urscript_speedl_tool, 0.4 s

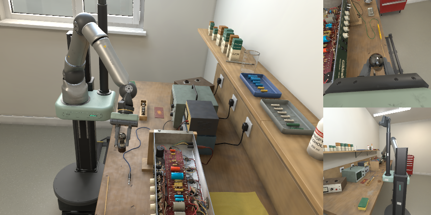R -107 678 889, -3 75 -66, -100 0 4, 33. Base. Camera 906, 4 49 87, 100 -8 0

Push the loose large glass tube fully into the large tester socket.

speedl(in_tool([0.000, 0.000, 0.000, 0.00, 0.00, 0.00]), a=5)
rq_move(202)
set_base([-0.191, 0.000, 0.005])
